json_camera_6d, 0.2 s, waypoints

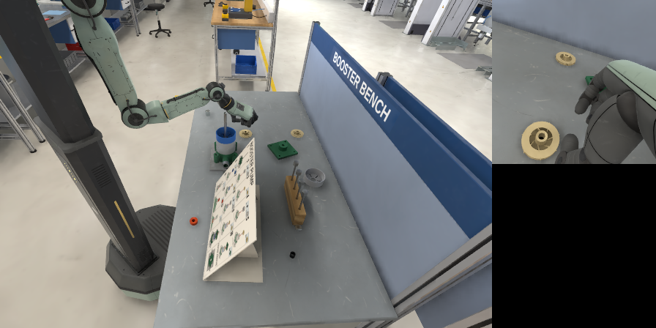R -8 -214 1262, 1 47 88, 99 9 -6, 21, tips 22 28 128, 23 82 130, 8 52 89, -13 49 80. Base. Camera 808, 4 -73 -68
{"arm": {"position": [-0.008, -0.214, 1.262], "rotation": [0.104, -0.878, 0.466, 0.994, 0.085, -0.062], "gripper": 0.021, "thumb": [0.022, 0.028, 0.128], "index": [0.023, 0.082, 0.130], "middle": [0.008, 0.052, 0.089], "ring": [-0.013, 0.049, 0.080]}, "base": [0.000, 0.000, 0.000]}

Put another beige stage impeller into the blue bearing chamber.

{"arm": {"position": [-0.006, -0.194, 1.296], "rotation": [0.065, -0.892, 0.447, 0.998, 0.055, -0.034], "gripper": 0.019, "thumb": [0.022, 0.029, 0.128], "index": [0.022, 0.083, 0.131], "middle": [0.007, 0.053, 0.090], "ring": [-0.014, 0.049, 0.080]}, "base": [0.000, 0.000, -0.001]}
